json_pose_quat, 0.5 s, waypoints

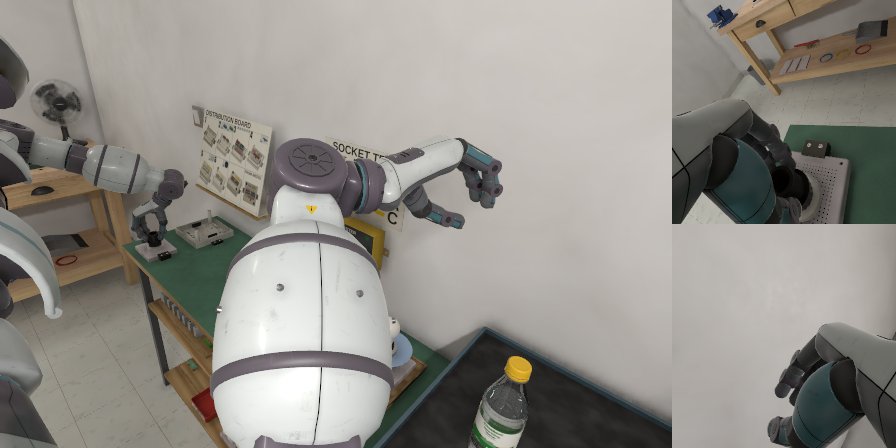R 650 -429 563, 71 -26 -65, 61 -23 76, 25, tips 22 35 153, 30 80 155, 6 81 155. L 452 701 69, 0 0 -100, 75 -66 0, 29, tips 21 -31 153, 34 -80 155, 9 -80 154. Base. Camera 190 -689 772, 57 69 -45, 78 -62 4
{"right": {"position": [0.650, -0.429, 0.563], "rotation": [0.340, 0.745, 0.521, 0.241], "gripper": 0.025, "thumb": [0.022, 0.035, 0.153], "index": [0.030, 0.080, 0.155], "middle": [0.006, 0.081, 0.155]}, "left": {"position": [0.452, 0.701, 0.069], "rotation": [0.001, -0.912, -0.411, -0.001], "gripper": 0.029, "thumb": [0.021, -0.031, 0.153], "index": [0.034, -0.080, 0.155], "middle": [0.009, -0.080, 0.154]}, "base": [0.000, 0.000, 0.000]}

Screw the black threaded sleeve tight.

{"right": {"position": [0.649, -0.429, 0.563], "index": [0.030, 0.081, 0.155], "middle": [0.006, 0.080, 0.155]}, "left": {"position": [0.453, 0.701, 0.069], "rotation": [-0.001, -0.995, 0.104, -0.001], "gripper": 0.015, "thumb": [0.023, -0.045, 0.150], "index": [0.033, -0.069, 0.152], "middle": [0.009, -0.073, 0.152]}}
